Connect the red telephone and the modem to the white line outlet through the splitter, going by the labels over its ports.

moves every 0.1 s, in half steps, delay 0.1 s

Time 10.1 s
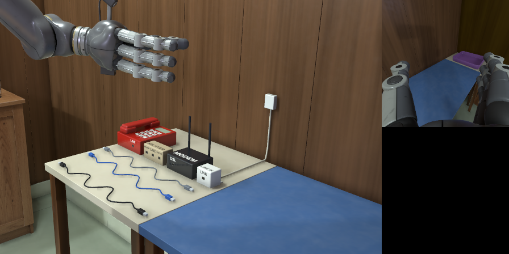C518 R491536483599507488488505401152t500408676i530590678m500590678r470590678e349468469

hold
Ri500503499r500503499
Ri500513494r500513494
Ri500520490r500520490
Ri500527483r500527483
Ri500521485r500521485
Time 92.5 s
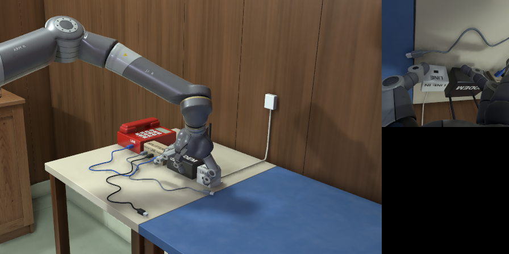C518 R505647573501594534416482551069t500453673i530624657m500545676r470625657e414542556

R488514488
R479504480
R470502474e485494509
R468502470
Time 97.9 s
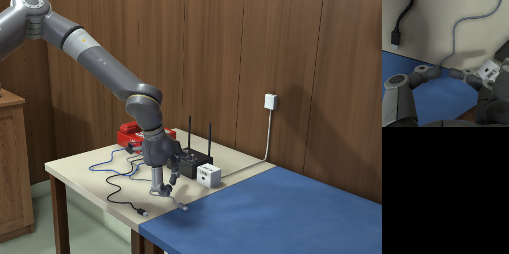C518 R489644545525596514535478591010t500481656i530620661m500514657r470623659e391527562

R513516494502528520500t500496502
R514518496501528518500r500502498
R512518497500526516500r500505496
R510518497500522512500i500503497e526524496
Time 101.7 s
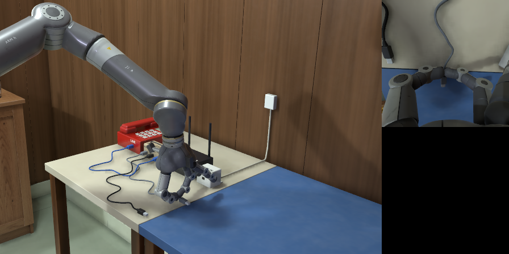C518 R493651544508599510567487573000t500486658i530626656m500507660r470626656e405533558

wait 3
R490484503
R480470510499498498500
R473470521500490493500
R472480531502482487500
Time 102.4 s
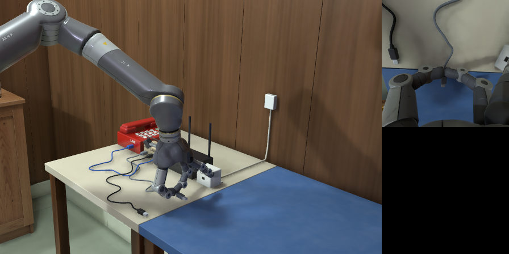C518 R490647546509599510565486575000t500486658i530626656m500507660r470626656e402530559

R476488533501476483500
R479492531500472481500e448492518
R481494530500470481500e452496517
R481496530502468480500e456494513
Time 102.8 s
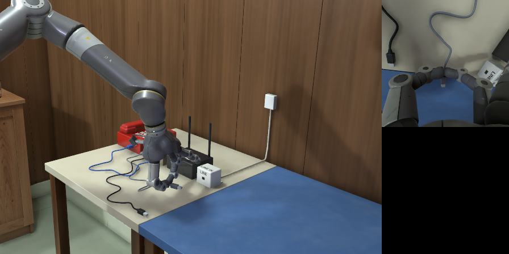C518 R485645553520597514547478585000t500486658i530626656m500507660r470626655e391526562

R483498529500468481500
R484500531498468485500
R484500535495468489500
R484500535494466490500
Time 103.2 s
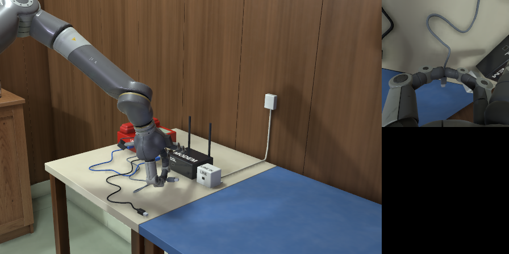C518 R481644560528594519521474594000t500486658i530626656m500507660r470626655e382526565

R483500534493466492500
R485502533491466494500e477514512
R486504534492464495500e479518512
R487504536493464497500
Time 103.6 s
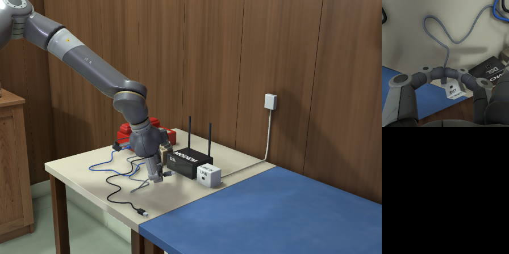C518 R478645568528594521494480598000t500486658i530626656m500507660r470626655e376527567

R488504535493466500500
R489504532491466505500
R490504534492466510500
R492506533493466511500
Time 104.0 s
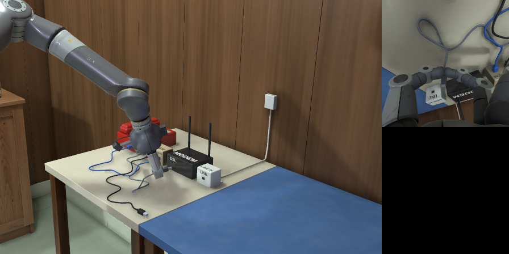C518 R475645576521595522468485594000t500486658i530626656m500507660r470626655e375530568

R494506532494466513500
R495506531495468515500
R499506529497470514500
R499506529497472514500
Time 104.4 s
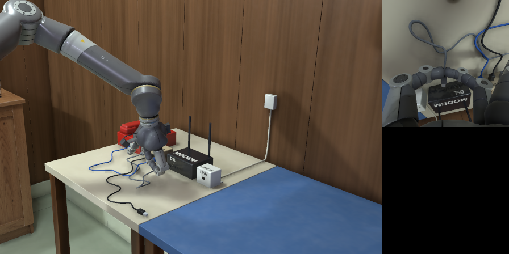C518 R473647583505598521446485583000t500486658i530626656m500507660r470626655e382532567

R499506526497474511500e533518496
R502508522499478510500e529522498
R506508522500482507500e530518496
R509508523499488505500e527516495
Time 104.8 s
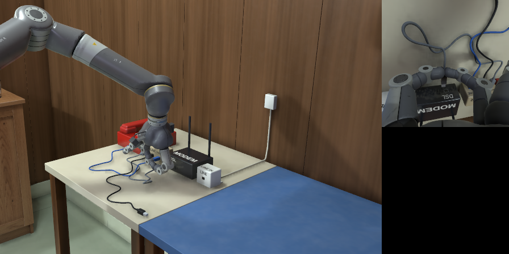C518 R473649588494598519433482572000t500486658i530626656m500507660r470626655e389535566

R509510518500494504500e520516498
R509508518e513514499
R508504509e506506499
hold
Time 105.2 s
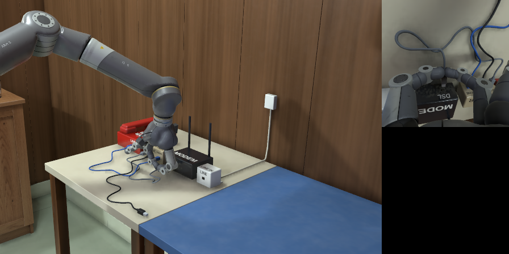C518 R475650593490598518430480569000t500486658i530626656m500507660r470626655e394539566

hold
hold
R502502508501504497500
R506504513500508496500
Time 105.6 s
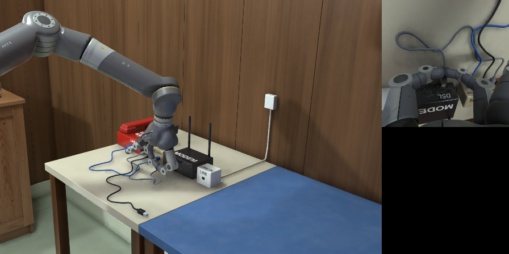C518 R476651593491598519431480569000t500486658i530626656m500507660r470626655e394539566

R508502514500506496500
R511500510501504497500
R510500508
R507500508500498500500
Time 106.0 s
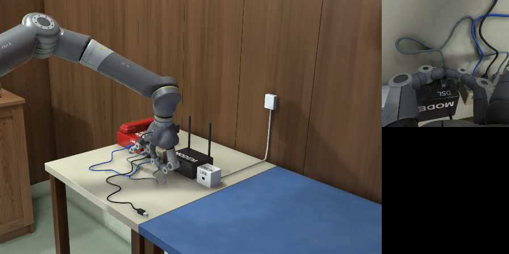C518 R477651595494598519433482572000t500486658i530626656m500507660r470626655e394540566

R507498508499494498500
R507498508
R505498504500498500500
hold
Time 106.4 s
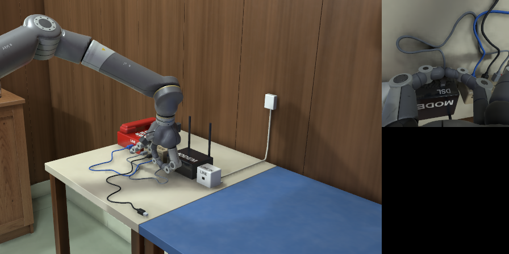C518 R479651596494598518431483570000t500486658i530626656m500507660r470626655e395541566

R502500503
hold
hold
R503498505502498499500
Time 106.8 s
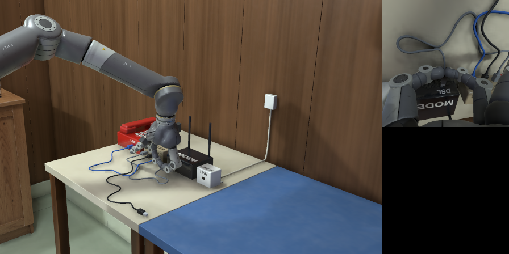C518 R479651596494598518431483570000t500486658i530626656m500507660r470626655e395542566

R506498506502496499500
R507498508502496499500
R506498506503496498500
R507496508503496498500
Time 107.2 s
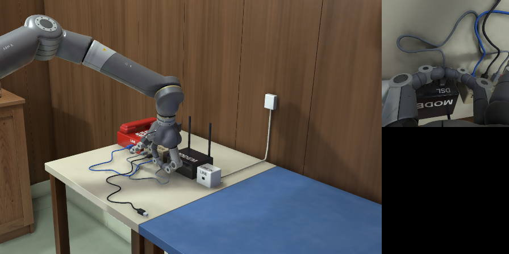C518 R479651597494598519429483568000t500486658i530626656m500507660r470626655e396542566

R506496510502496499500
R511496514
R515498517
R518498517502500499500
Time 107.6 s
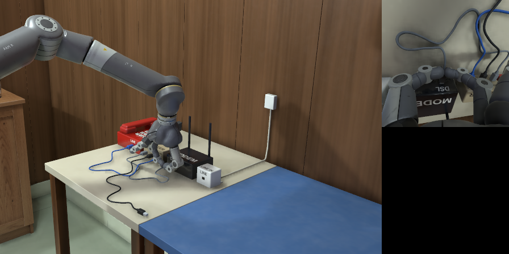C518 R480651598494598519427482566000t500485658i530626656m500507660r470626655e396542566

R517498520
R513496518
R512496516
R506496510
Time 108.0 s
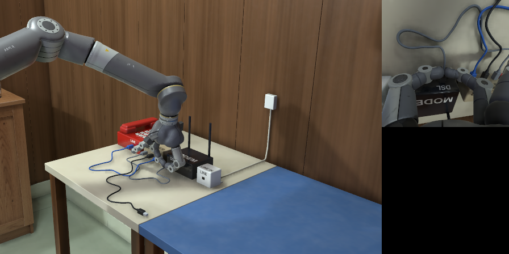C518 R481651598494598519427482567000t500485658i530626656m500507660r470626655e398543565

R500498504
R496500500
R492504495
R491504494
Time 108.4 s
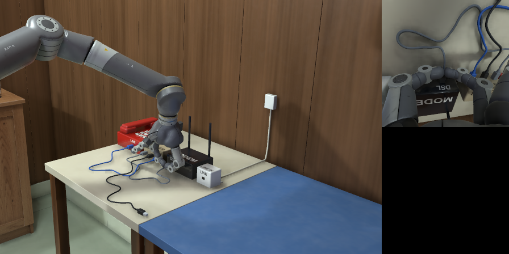C518 R480651598494598520427482567000t500485658i530626656m500507660r470626655e397542566

hold
R496502498
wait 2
Rt500494500i500499501m500513500r500499501
Rt500487501m500521500
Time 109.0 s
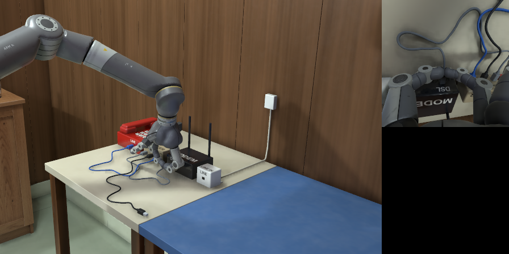C518 R480651598494598520427482566000t500486658i530626656m500506660r470626655e396541566

Rt500486501m500519500
Rt500493500m500508500
Rm500500501
Rt500501500
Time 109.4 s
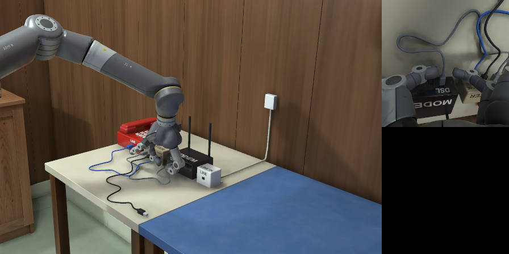C518 R479651597494598520427482566028t500474658i530625656m500525659r470625656e396541566

R497492495t500501500m500498500
R492478484
R488468468500502500500
R482466450501506497500
